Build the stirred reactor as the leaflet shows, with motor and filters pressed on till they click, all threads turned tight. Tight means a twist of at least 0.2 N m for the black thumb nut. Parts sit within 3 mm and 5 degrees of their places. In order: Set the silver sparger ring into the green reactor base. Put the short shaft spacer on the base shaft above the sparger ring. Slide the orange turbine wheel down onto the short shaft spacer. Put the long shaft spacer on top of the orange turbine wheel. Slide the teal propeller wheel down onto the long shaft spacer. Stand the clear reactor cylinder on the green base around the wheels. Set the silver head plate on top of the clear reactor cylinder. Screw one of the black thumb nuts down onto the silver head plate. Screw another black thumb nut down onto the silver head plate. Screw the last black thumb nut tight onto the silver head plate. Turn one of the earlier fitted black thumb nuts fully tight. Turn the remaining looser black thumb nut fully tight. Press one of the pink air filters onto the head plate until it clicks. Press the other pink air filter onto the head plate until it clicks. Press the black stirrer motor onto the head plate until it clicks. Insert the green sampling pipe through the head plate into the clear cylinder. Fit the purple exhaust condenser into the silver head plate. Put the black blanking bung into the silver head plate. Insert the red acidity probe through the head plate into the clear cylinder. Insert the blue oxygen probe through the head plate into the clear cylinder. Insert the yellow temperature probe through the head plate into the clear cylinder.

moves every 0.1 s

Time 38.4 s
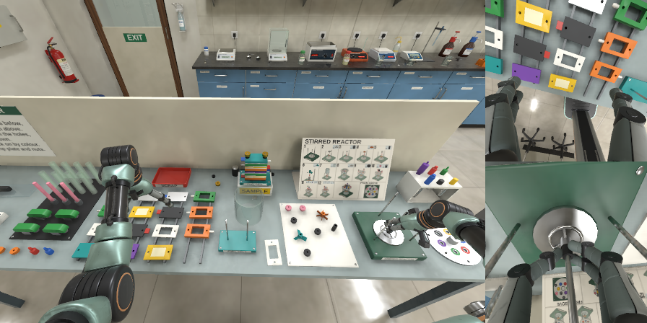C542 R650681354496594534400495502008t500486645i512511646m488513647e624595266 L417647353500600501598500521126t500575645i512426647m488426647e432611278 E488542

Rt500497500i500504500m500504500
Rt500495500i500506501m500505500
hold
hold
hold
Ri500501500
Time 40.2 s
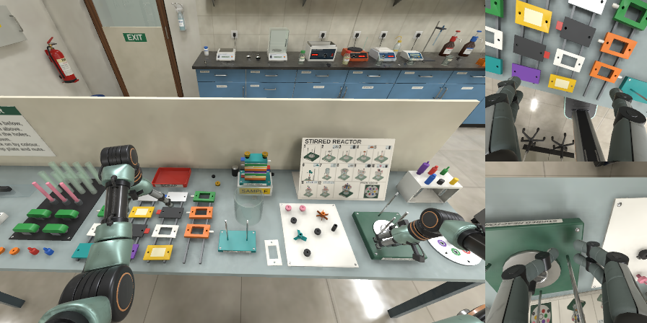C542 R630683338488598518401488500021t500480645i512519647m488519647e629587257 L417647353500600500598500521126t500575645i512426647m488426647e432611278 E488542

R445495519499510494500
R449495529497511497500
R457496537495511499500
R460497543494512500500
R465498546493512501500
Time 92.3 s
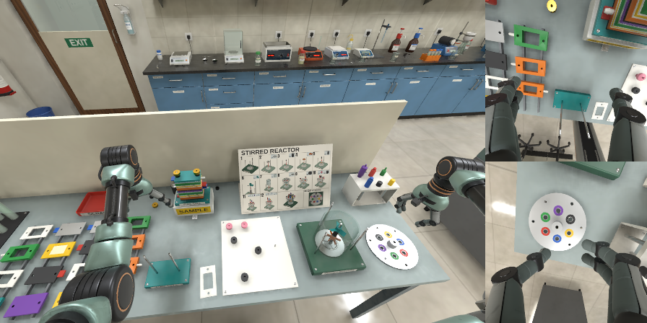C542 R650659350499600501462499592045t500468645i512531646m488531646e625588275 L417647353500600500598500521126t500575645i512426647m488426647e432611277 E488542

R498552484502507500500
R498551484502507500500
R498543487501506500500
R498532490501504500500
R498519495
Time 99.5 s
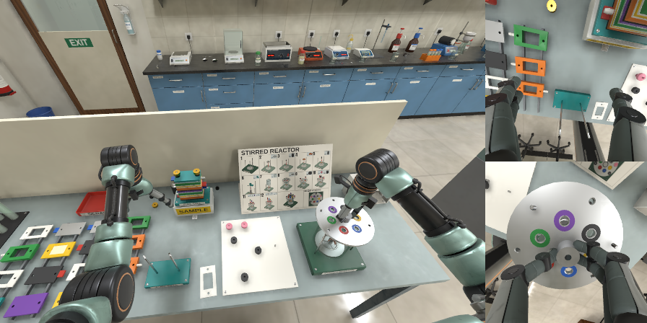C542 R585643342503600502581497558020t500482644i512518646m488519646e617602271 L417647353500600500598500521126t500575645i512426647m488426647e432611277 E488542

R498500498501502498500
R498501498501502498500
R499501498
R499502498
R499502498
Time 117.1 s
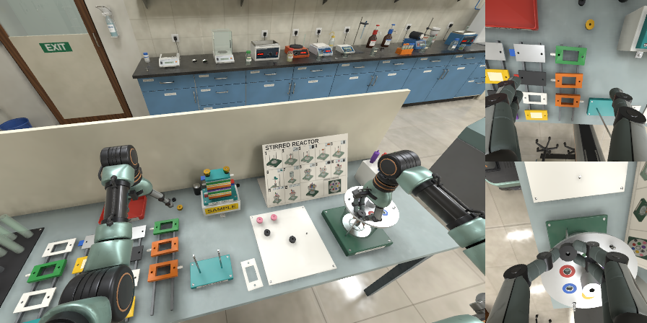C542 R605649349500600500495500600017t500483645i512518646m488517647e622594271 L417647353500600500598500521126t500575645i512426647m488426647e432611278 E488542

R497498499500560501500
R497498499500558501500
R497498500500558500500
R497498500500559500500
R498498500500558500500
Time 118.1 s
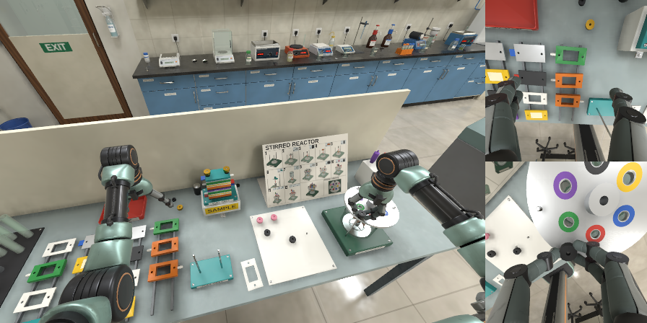C542 R604650350499600500589500455017t500483645i512518646m488518647e621596272 L417647353500600500598500521126t500575645i512426647m488426647e432611278 E488542

R500498500500560500500t500504499i500497499m500497499
R500498500500552500500t500499500i500501500m500501500
R499498499500512500500t500498500i500502500m500502500
R499498498500469500500t500497500i500503500m500503500
R499498498501445500500t500496500i500504500m500504500
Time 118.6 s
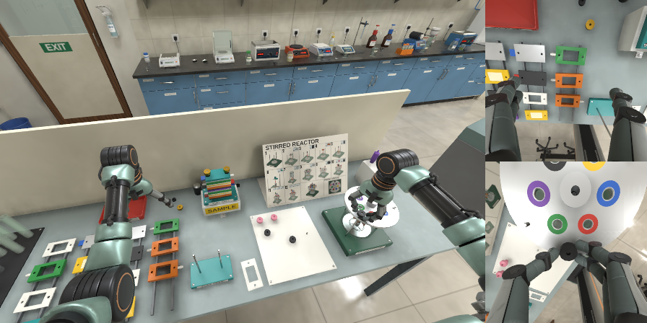C542 R604649350499600500578500437023t500480645i512522647m488520647e621596273 L417647353500600501598500521126t500575645i512426647m488426647e432611278 E488542

R499499498501441500500t500494500i500504500m500504500
R499499497501440499500i500502500
R499499496500440499500
R500498497500441500500
R500499497500439500500
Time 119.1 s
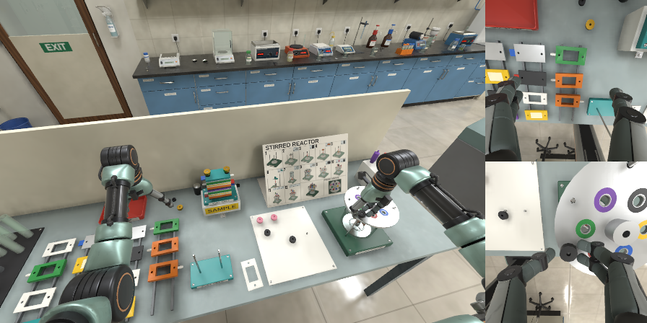C542 R604649350499600500593501538032t500475645i512524647m488524647e621596272 L417647353500600500598500521126t500575645i512426647m488426647e432611278 E488542

R500499497501440500500
R500499497501440500500
R501498498500441500500
R501498498500439500500
R500498499500441500500
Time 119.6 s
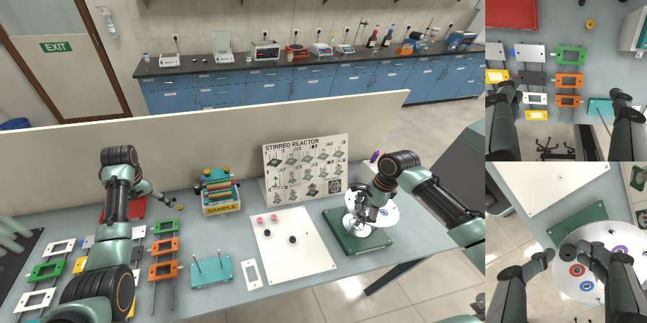C542 R605649349499600500511500599032t500475645i512524647m488524647e622595271 L417647353500600500598500521126t500575645i512426647m488426647e432611278 E488542

R500498499501440500500
R500499499501441500500
R501499499501439499500
R501499499500439499500
R500498499500439500500
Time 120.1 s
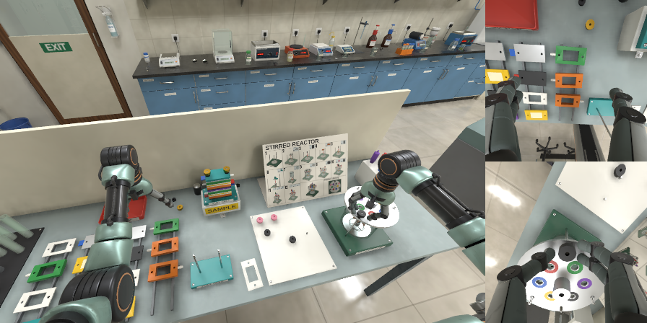C542 R605649350500600500419500558032t500475645i512524647m488524647e622595272 L417647353500600501598500521126t500575645i512426647m488426647e432611278 E488542

R500498499500439500500
R500498500501440500500
R500499500501441500500
R499499500500439500500
R499499499500439499500
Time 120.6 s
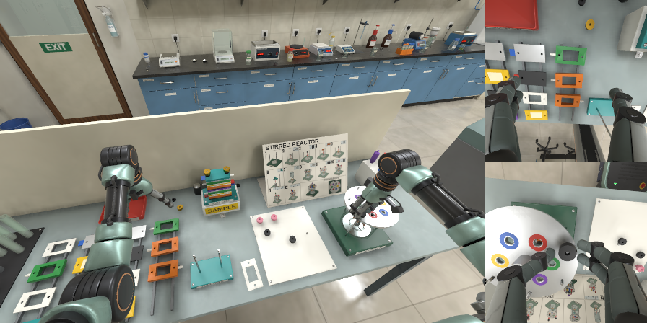C542 R605649350499600500410499457032t500475645i512524647m488524647e621595272 L417647353500600501598500521126t500575645i512426647m488426647e432611278 E488542

R498498499501440499500
R498498499501440500500t500502500i500497500m500497500
R499498499500440500500t500505500i500495500m500494500
R499499499500440500500i500495500
R498499499501457500500t500505500i500495500m500494500
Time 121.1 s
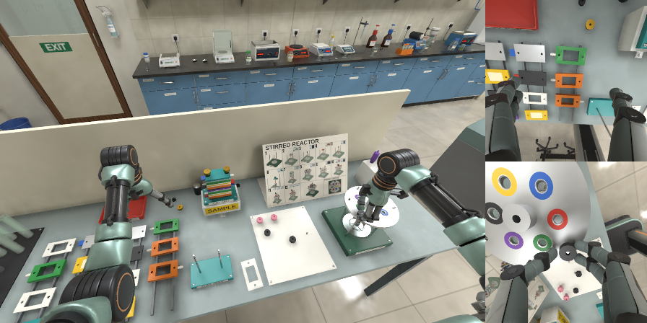C542 R605649351499600500492500400023t500479645i512520647m488519647e621596273 L417647353500600500598500521126t500575645i512426647m488426647e432611278 E488542

R498499499501480500500t500505500i500495500
Rt500502499i500497499m500497499
Rt500506497i500493497m500494497
R500499499500501500500t500511495i500489496m500490496
R500498499500517500500t500512495i500489496m500490496
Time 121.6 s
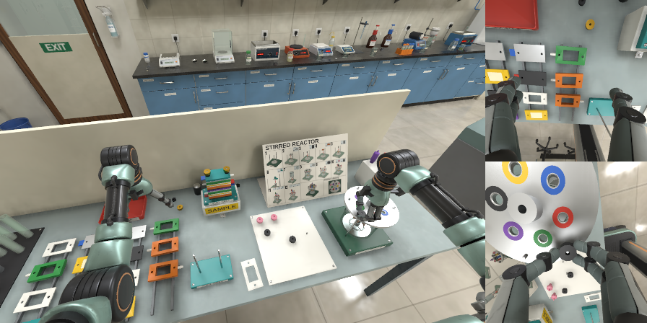C542 R605650351499600500499500400017t500483644i512519646m488516646e621596272 L417647353500600500598500521126t500575645i512426647m488426647e432611278 E488542

R501498499500540500500t500512495i500488496m500490496
R501498498500555500500
R501498498500560500500t500510496m500491497
R501498498500560500500t500512496m500490497
R500498497499560500500t500507498i500492498m500494498
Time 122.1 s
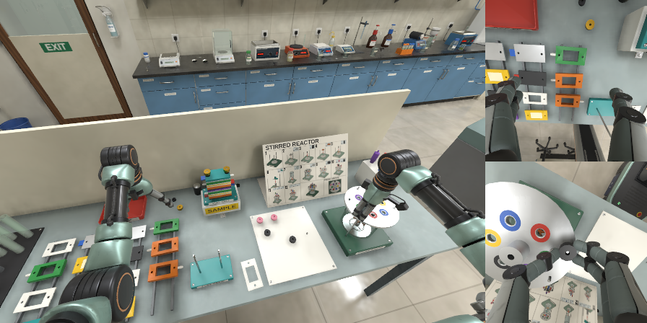C542 R605650350499600501417500445016t500483644i512518646m488516646e622595272 L417647353500600500598500521126t500575645i512426647m488426647e432611277 E488542

R500498497499560500500t500508497i500491497m500493498
R500498497500561500500t500508497i500492498m500494498
R499498496500560500500
R499498496500561500500t500509497m500493498
R498498497500560500500t500511496i500490497m500491497
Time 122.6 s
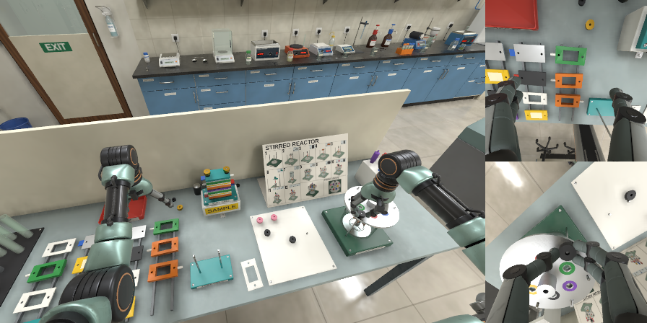C542 R605650350500600500411500547017t500483645i512518647m488516646e622594271 L417647353500600500598500521126t500575645i512426647m488426647e432611277 E488542

R498498497500560500500t500512495i500488496m500490496
R497498497500560501500t500513495
R497498497500560501500
R497498497500561501500i500489496
R496498498500561500500
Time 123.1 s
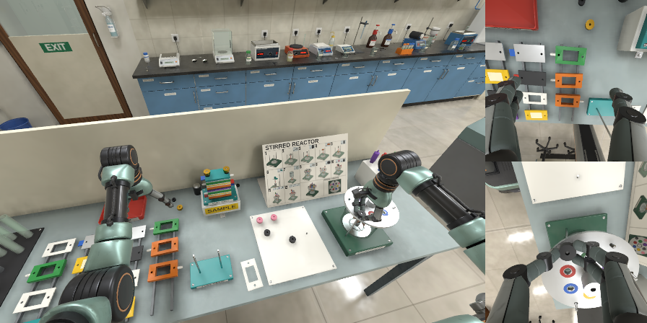C542 R605650349499600500498500600016t500483645i512518647m488515646e622594271 L417647353500600500598500521126t500575645i512426647m488426647e432611277 E488542

R496498498500560500500
R496498499500560500500
R497498499500559501500
R497498500500561501500
R497498500500561500500
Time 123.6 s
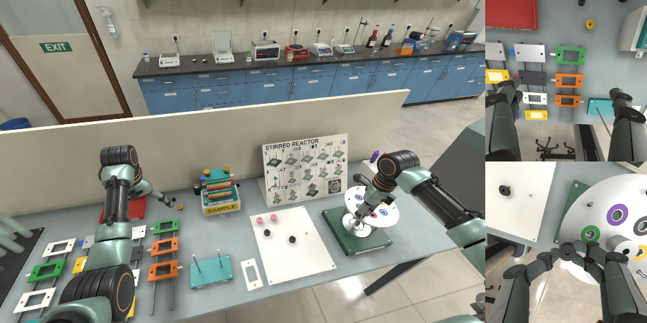C542 R604650350499600500587501550016t500483645i512518647m488515646e622595272 L417647353500600500598500521126t500575645i512426647m488426647e432611278 E488542

R497498500500559500500
R498499501500560500500
R498499501500560500500
R499498501500561500500
R499498501500559500500t500506498i500494498m500495499
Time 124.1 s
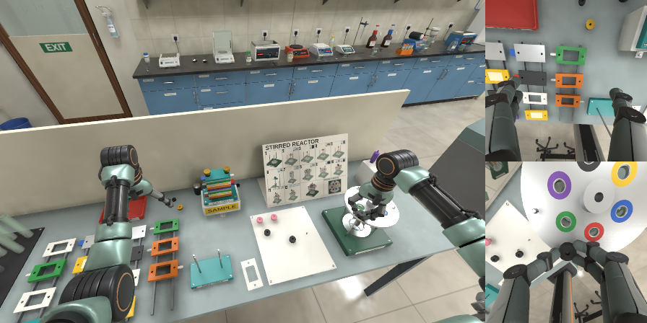C542 R604650350499600500585500448016t500483645i512518647m488516646e621596272 L417647353500600501598500521126t500575645i512426647m488426647e432611278 E488542

R500499501500560500500t500499500i500499500m500499500
R500499500501539500500t500498500i500501500m500501500
R499499499501495500500t500497500i500502500m500502500
R499499499500457500500t500497500i500504500m500503500
R498499498500441500500t500495500i500504499m500506499
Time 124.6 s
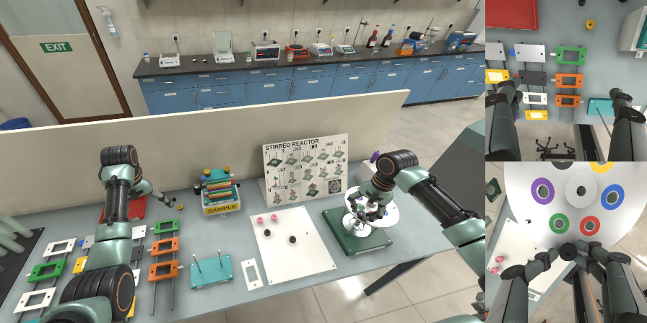C542 R604650351499600500583500444024t500480645i512522647m488519647e621596272 L417647353500600501598500521126t500575645i512426647m488426647e432611278 E488542

R499498498501440500500i500503500m500507500
R499498497501441500500t500497501m500506500
R500499497500439500500m500502500
R500499497500439499500t500499501
R500498497501441500500t500499500m500499500
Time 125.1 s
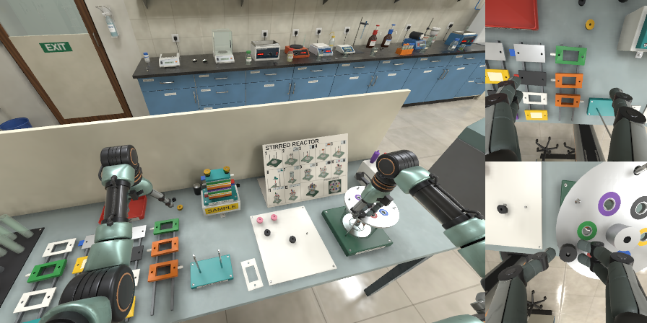C542 R604650350500600500589500546032t500476646i512524647m488525646e621596272 L417647353500600501598500521126t500575645i512426647m488426647e432611278 E488542

R500498497501441500500
R500498498500441500500
R500499498500440500500
R500499498501441500500
R501499498501440500500
